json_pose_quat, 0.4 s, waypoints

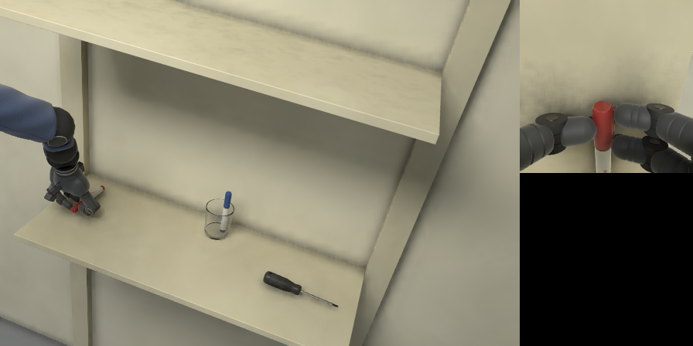R 886 -639 11, 30 -18 -94, 77 62 13, 13, tips 0 -20 159, 15 15 160, -15 15 160. Camera -308 -455 940, 71 -46 -53, -44 -88 17
{"arm": {"position": [0.886, -0.639, 0.011], "rotation": [0.177, 0.437, 0.882, -0.012], "gripper": 0.013, "thumb": [0.000, -0.020, 0.159], "index": [0.015, 0.015, 0.160], "middle": [-0.015, 0.015, 0.160]}}

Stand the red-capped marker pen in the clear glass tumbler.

{"arm": {"position": [0.866, -0.671, 0.101], "rotation": [0.172, 0.301, 0.932, -0.108], "gripper": 0.000, "thumb": [0.000, -0.015, 0.156], "index": [0.015, 0.011, 0.158], "middle": [-0.015, 0.011, 0.158]}}
